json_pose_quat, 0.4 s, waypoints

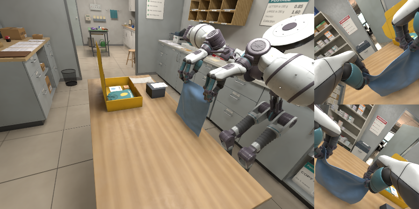R 713 -90 241, 19 1 -98, 98 4 19, 0, tips 21 58 150, 33 68 155, 6 66 153. L 716 101 232, 19 -1 -98, -98 3 -19, 0, tips 20 -52 152, 29 -65 155, 4 -62 153. Base. Camera 1178 534 525, -37 -77 -52, -92 39 7
{"right": {"position": [0.713, -0.090, 0.241], "rotation": [0.068, 0.689, 0.718, 0.068], "gripper": 0.000, "thumb": [0.021, 0.058, 0.150], "index": [0.033, 0.068, 0.155], "middle": [0.006, 0.066, 0.153]}, "left": {"position": [0.716, 0.101, 0.232], "rotation": [0.066, -0.693, 0.714, -0.067], "gripper": 0.000, "thumb": [0.020, -0.052, 0.152], "index": [0.029, -0.065, 0.155], "middle": [0.004, -0.062, 0.153]}, "base": [0.000, 0.000, 0.000]}

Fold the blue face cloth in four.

{"right": {"position": [0.715, -0.089, 0.254], "rotation": [0.063, 0.690, 0.718, 0.066], "thumb": [0.026, 0.085, 0.136], "index": [0.028, 0.043, 0.143], "middle": [0.006, 0.057, 0.148]}, "left": {"position": [0.718, 0.101, 0.245], "rotation": [0.062, -0.694, 0.714, -0.063], "thumb": [0.026, -0.085, 0.136], "index": [0.029, -0.039, 0.142], "middle": [0.007, -0.052, 0.147]}}
